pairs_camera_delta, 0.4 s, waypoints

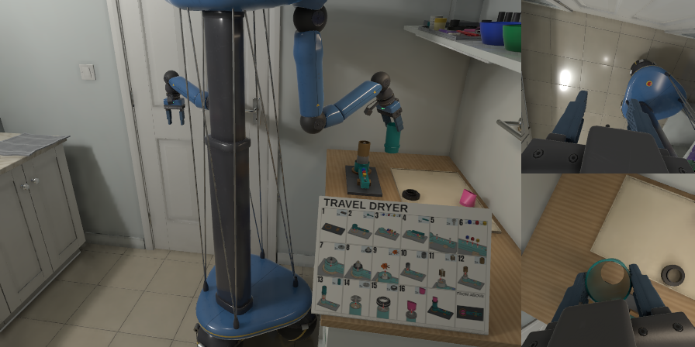R 568 -203 1577, 44 71 55, 42 38 -82, 58. L -434 -265 1910, 0 91 42, 99 7 -15, 56. Base. Camera 1547, 0 -91 -42

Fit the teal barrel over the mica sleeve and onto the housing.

R: position x=-89 y=-57 z=+3 rotation rx=+2.1 ry=-6.7 rz=-6.1 grip=-10 | L: position x=+1 y=+0 z=+1 | base forward=+0 left=+0 turn_left=+0.0
